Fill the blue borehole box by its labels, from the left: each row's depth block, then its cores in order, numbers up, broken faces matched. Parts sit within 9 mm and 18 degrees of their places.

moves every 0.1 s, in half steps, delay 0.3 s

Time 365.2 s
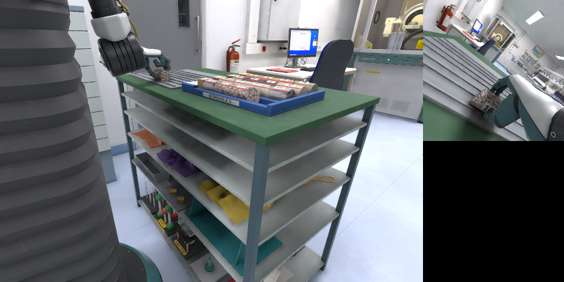C524 R444534505531592523573461556042t515518625i524575626m506575625r491540559l479539553e441509406

R504492505477500532500
R504492505478500531500
R503492503478500529500r500501499l500501499
R503494503478500529500
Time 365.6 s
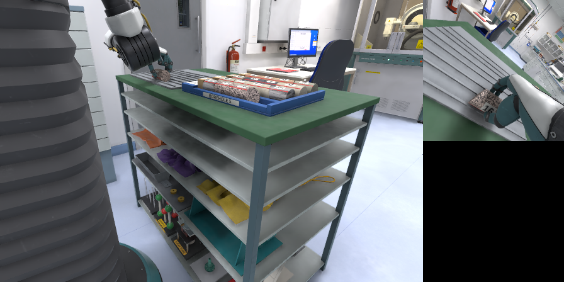C524 R445534506510599508579487560042t515518625i524575626m506575625r490541557l478541552e450505413

R503494503478500529500
R503496503478500529500
R505498502478500529500
R505498502479500528500
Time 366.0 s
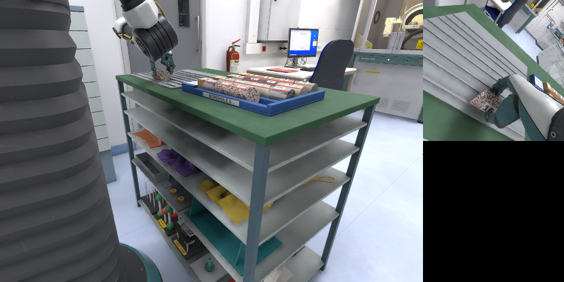C524 R445534506490599493579512560042t515518624i524575626m506575625r490542556l478542551e461499420

R503498503479500528500
R503498503480500526500
R502500504482502523500
R501500502486500519500
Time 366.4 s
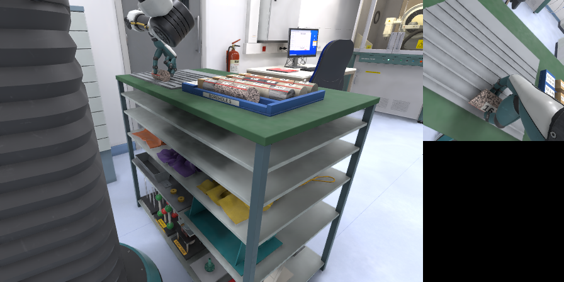C524 R445534506472594479574535557042t515519624i524575626m506576625r490542556l478542551e472489427

R500500500490500513500
R500500500495500509500
hold
hold
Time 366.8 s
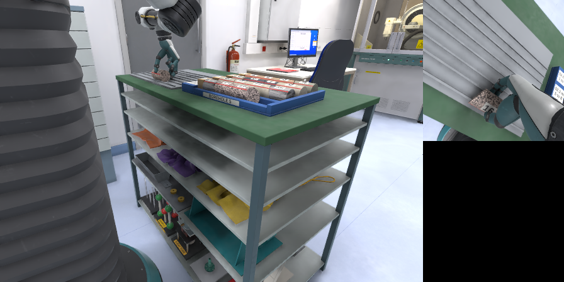C524 R446534507459585469568552552042t514519624i524575626m506576625r490542556l478542551e476482431

hold
Rt501519496i499490498m500491498
Rt500501500i500500501m500499500
Rt500498500i500502500m500502500
Rt500497500i500504500m500505500
Rt500493499i500508499m500509500r500499502l500499501
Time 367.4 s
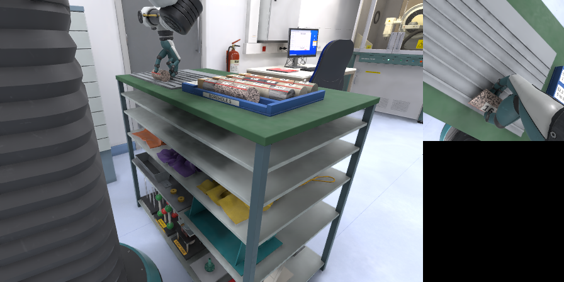C524 R446534507457584467567554551042t514518624i524575626m506575625r490542556l478542551e477481432

Rm500510501r500497503l500500503
Rt501498500i500502500m500511501r500499506l500499503
Rt501502500i500499500m500511501r500499504l501498506
R499500498501500497500m500511501r500500503
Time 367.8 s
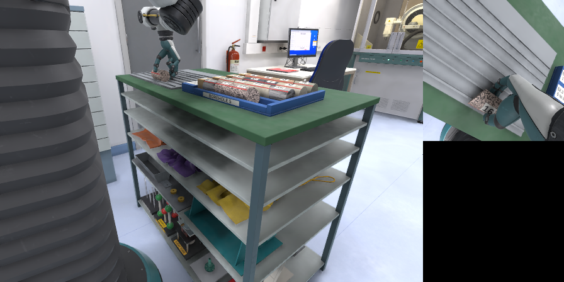C524 R446534507456584467567554551050t514513624i524580626m506577624r490542557l478542551e477481432

R500500500504500494500m501512501r500500502l500500503
R499500498508500488500r500500502l500500502
R497498499513500484500m501511500r500500502
R494498496515500479500m500508500r500500502
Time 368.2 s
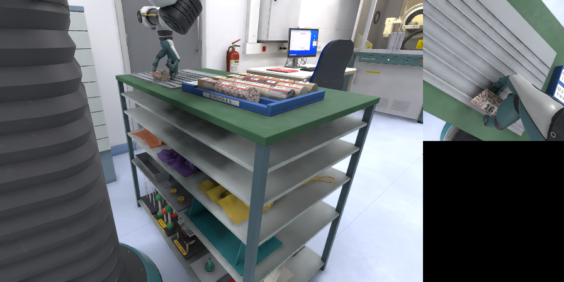C524 R445534507457584468567554551054t515511624i524582625m506580625r490540562l479539557e477481432

R493496494519500472500r500500502
R491496493522500469500m500504500
R491496493523500468500m500500501
R491496493523500468500m500493500
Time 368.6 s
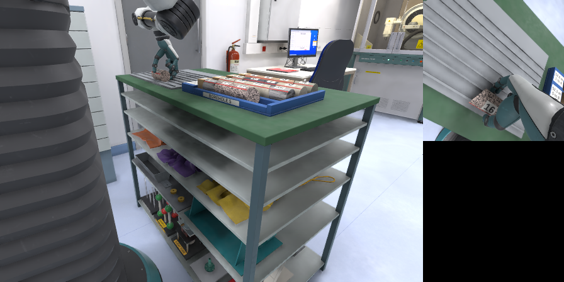C524 R445534507465590474572543554058t515512624i524582625m507588625r490540565l478539559e475485429

R491496493523500468500m500491500
R491498493523500468500m500492499
R491498495525500468500
R493500494525500466500
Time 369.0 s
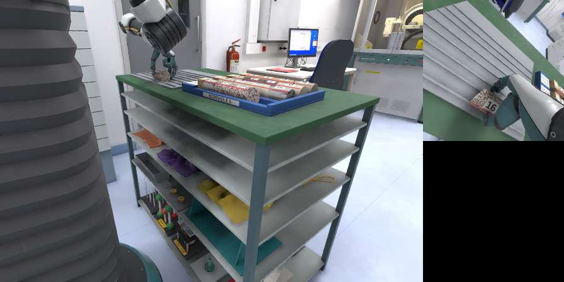C524 R445534506485598488578519559058t515512624i524581625m507589626r490540566l478539559e465495423

R493500494526500465500
R492500492526500465500
R491500495525500466500
R491500495522500469500
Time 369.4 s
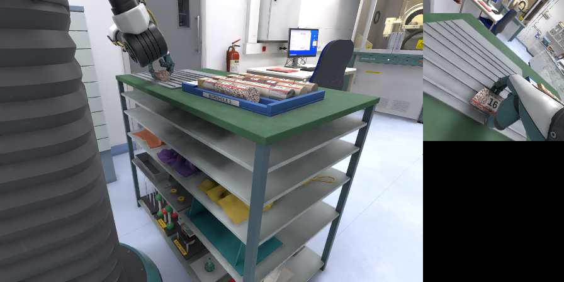C524 R444534506506600504580493560054t515512624i524581625m507581625r490540566l478539559e452504416

R494500496520500474500
R496500495516498480500
R497500497512500486500
R497498499508500492500
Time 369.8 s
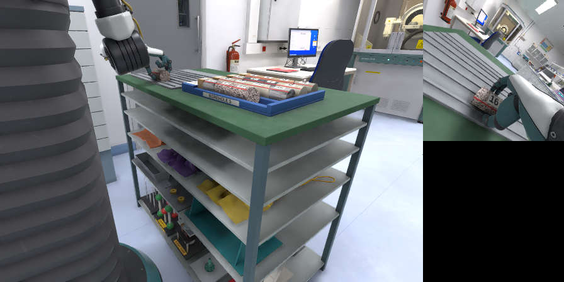C524 R444535505527594520575466557054t515512624i524581625m507581625r490540566l478539559e443508408

R497498499503500497500
hold
hold
Rt500505500i500495500m500495500
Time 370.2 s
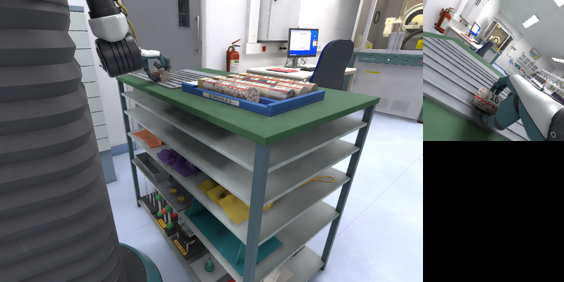C524 R444535505537589528571454554054t515512624i524581625m507581625r490540566l478539559e440509405

hold
Ri500495500m500495500
Rt500504500i500501500m500501500
Rt500500501i500499500m499500500
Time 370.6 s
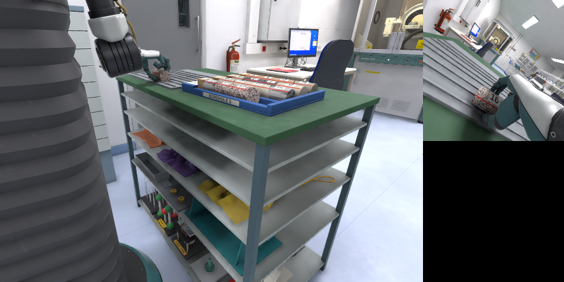C524 R444535505537589528571454554049t515515624i524579625m507579625r490540566l478539559e440509405

Rt501512499i499493499m499494499r500500499l501500499
Rt502525494i499485497m500486496r500500497l501500497
Rt503534489i498481496m500482495
R498492501r500500497l500500497
R497480499t502535489i498481496m499482495r500500497
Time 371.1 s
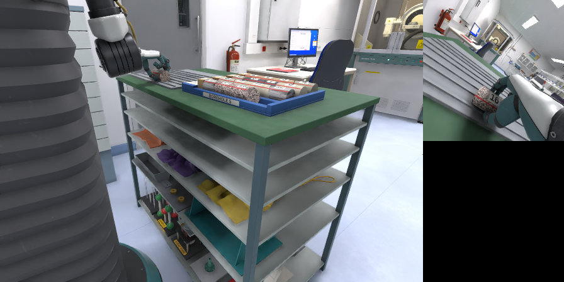C524 R444535505537589528571454554044t515518625i524577625m506577625r490540565l479539559e440509405

R498458501r500500497l500500498
R500432500r500500497l501501498
R504420505496490506500
R514426512488474514500t503536488m500484495r500501497l500501498
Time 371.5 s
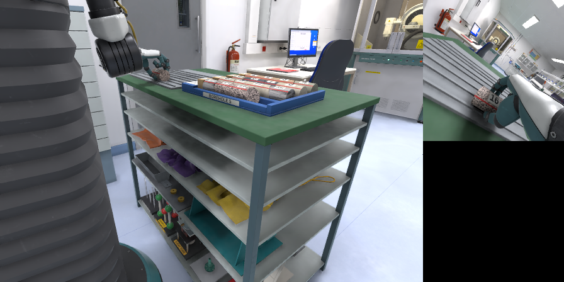C524 R444533505537589528571454554042t515518624i523575625m506575625r490540561l479540555e440509405

R517446519482460519500
R516464522480456519500
R509478520477456518500r499501499l500501499
R506486519477458516500
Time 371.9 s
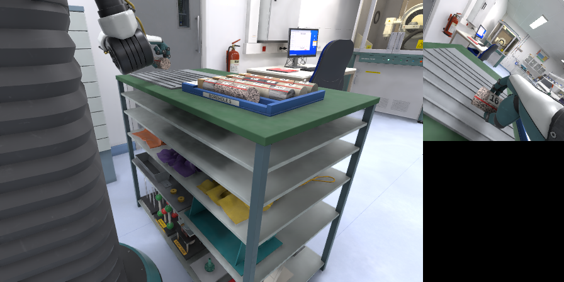C524 R445521507529592527567461563042t515518624i524575625m506575625r490540558l479541553e447507408

R501492517476462515500
R501496513479470511500r500502499l500500499
R499496509484478509500
R498496505490486507500
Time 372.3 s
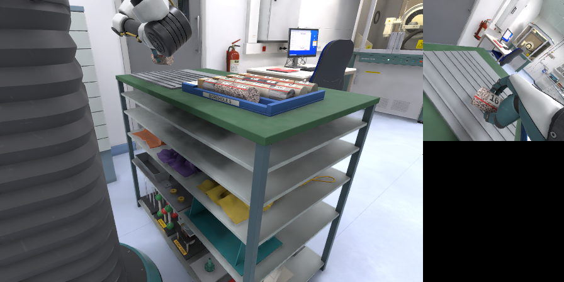C524 R447518511511598518549479585042t515518624i524575625m507575625r490541557l478542552e470495414

R497496503493492503500
R497496499496496502500
hold
hold
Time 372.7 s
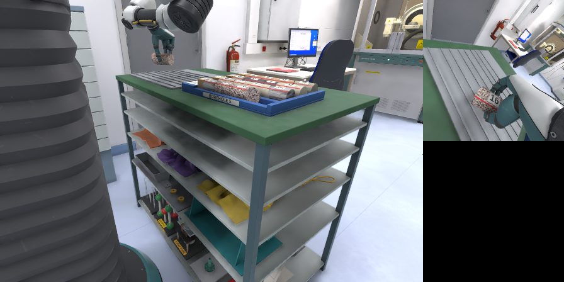C524 R447518512504600509538490592042t515518624i524575625m507575625r490543556l478542551e485480420

hold
hold
B494499495
B485498485
B474496475
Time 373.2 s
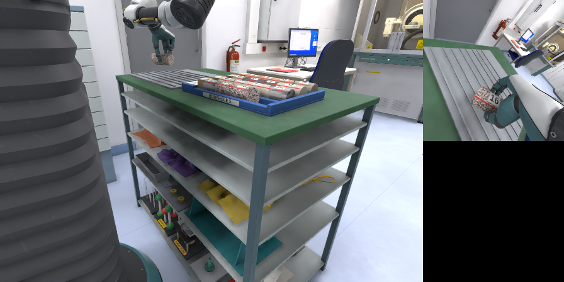C524 R447518512503600508536492593042t515518624i524575625m507575625r490543556l478542551e487478421

B464495465
B454494457
B447493450
B442493444
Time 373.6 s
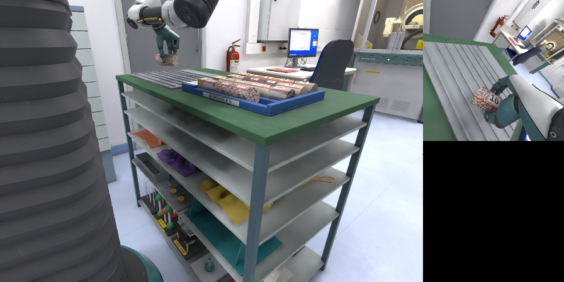C524 R455519507504600507540492591042t515518624i524575625m507575625r490543556l478542551e492477413

B439493441
B438493441
B439493441
B443494444
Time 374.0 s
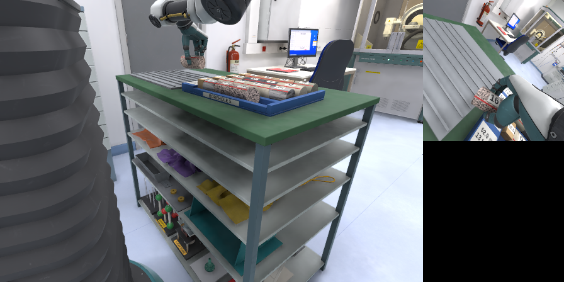C524 R487518476505600507553492585042t515518624i524575625m507575625r490543556l478542551e510477379

B447494448
B454494456
B462495464
B472496474
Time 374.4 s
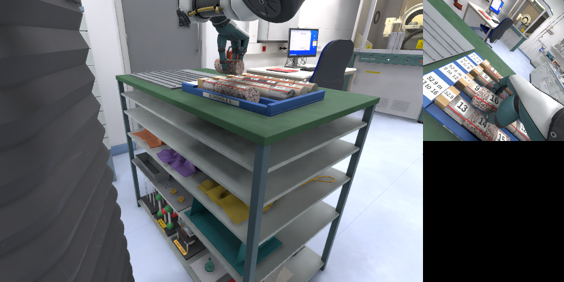C524 R518518435506600506567491574042t515518624i524575625m507575625r490543556l478542551e523478337

R496498510 B483497483
hold
hold
hold
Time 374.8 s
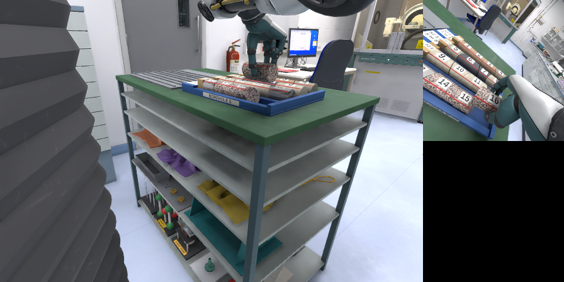C524 R535518406506600506574491566042t515518624i524575625m507575625r490543556l478542551e528479308

hold
hold
hold
hold
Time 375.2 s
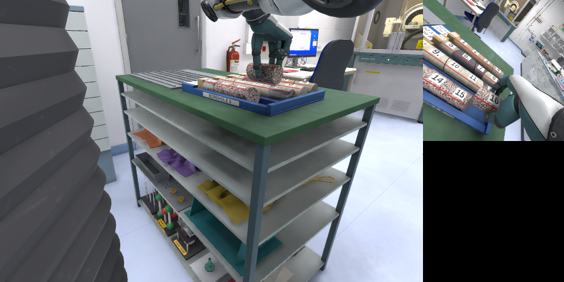C524 R536518405506600505575492566042t515518624i524575625m507575625r490543556l478542551e528479306

hold
hold
R496498502
R499506498500502500500
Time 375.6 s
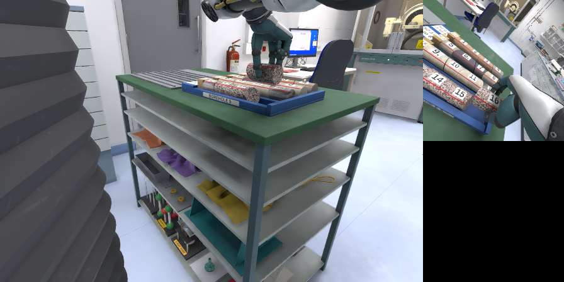C524 R536518404506600506575491566042t515518624i524575625m507575625r490543556l478542551e529478305

R500516496
R502532495500504500500
R498544496
R497550499
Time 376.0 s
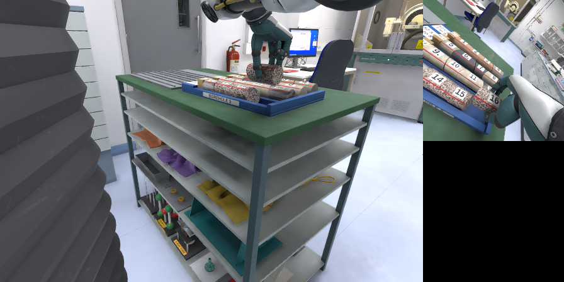C524 R536519404506600506575491565042t515518624i524575625m507575625r490543556l478542551e528478305

R496544500
R496536502
R496526502
R496518502
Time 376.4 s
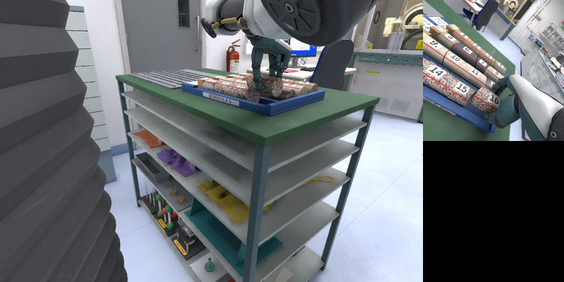C524 R536527403506600505576492564042t515518624i524575625m507575625r490543556l478542551e522486304

R498510501t504536488
hold
hold
hold
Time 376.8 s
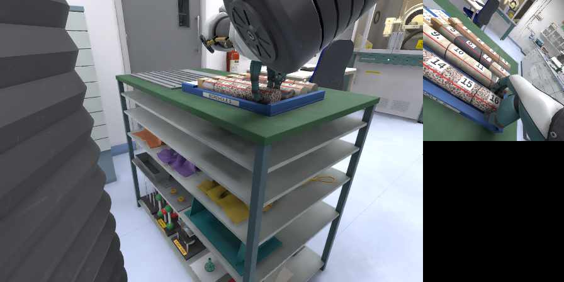C524 R536534404506600505576492564042t515518624i524575625m507575625r490543556l478542551e516491304

R497498499t502519496i499491499m499491498
Rt499500500i500499500m500499500
Rt500498500i500502500m500502500
Rt500496500i500504500m500504500
Rt500494500i500505500m500505500r500499502l500499501
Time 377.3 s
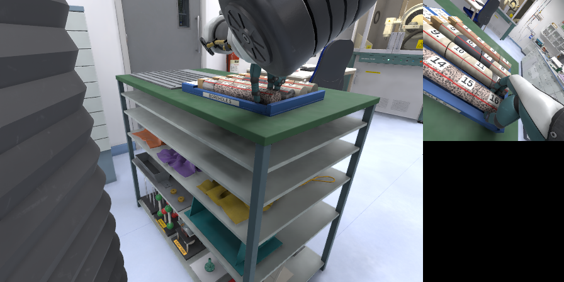C524 R536535404506600505576492564042t515518624i524576625m506576625r490543556l478542551e516491304

Rt500495500r500500504l501497503
R498492501i500499500m500504500r500499503l501498505
R498480501t500499500r500498506
R499456503t500501500m500503500l500500502
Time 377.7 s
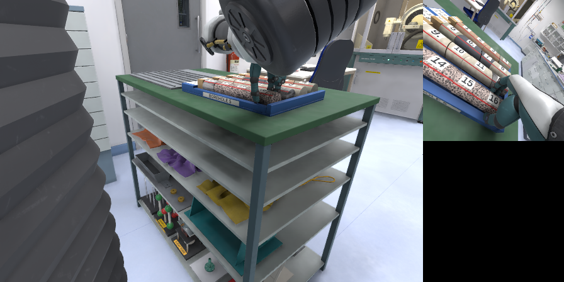C524 R536535403506600506576492564050t515514624i524580625m506579625r490543556l478541551e516491304

R499430503t500502500m500497500r500499505l500501503
R498414501t500502500r500500502
R498412501r500500502l500500502
R497426499t500501500
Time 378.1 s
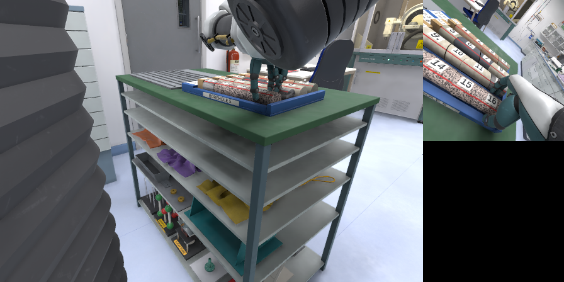C524 R536531403506600506576491564054t515512624i524579626m506583625r490540563l478539556e518489304

R496446502
R496470502l501500501
R497486503
hold
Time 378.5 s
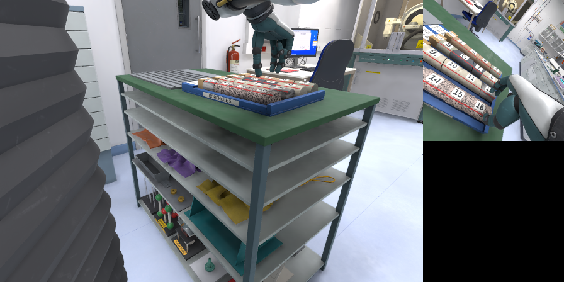C524 R537516403507600506576491564051t515513624i524579626m506580625r490540566l478540558e532472305

R496498502
R496498502
hold
hold
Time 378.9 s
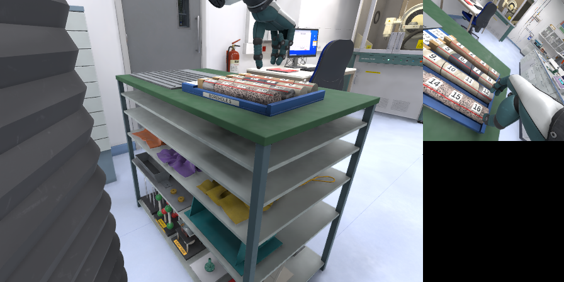C524 R536512403506600506576492564051t515514624i524579626m506580625r490540566l479540559e537463307

hold
hold
hold
hold
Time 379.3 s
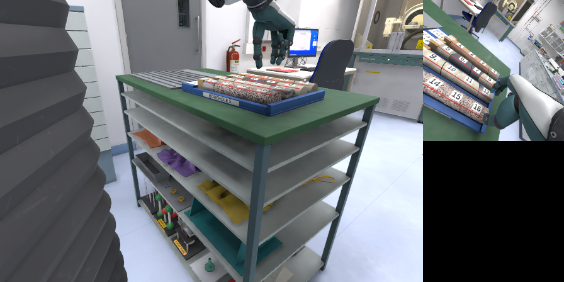C524 R536512403506600506576491564051t515514624i524579626m506580625r490540566l479540559e537464306

hold
hold
hold
hold
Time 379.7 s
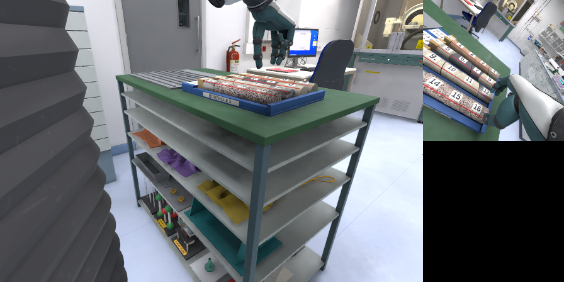C524 R536512403506600506576491564051t515514624i524579626m506580625r490540566l479540559e537464306

hold
hold
hold
hold
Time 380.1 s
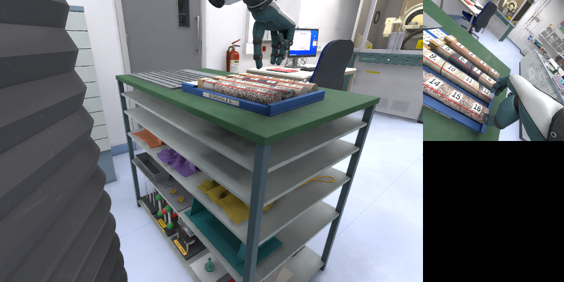C524 R536512403506600506576491564051t515514624i524579626m506580625r490540566l479540559e537464306

done
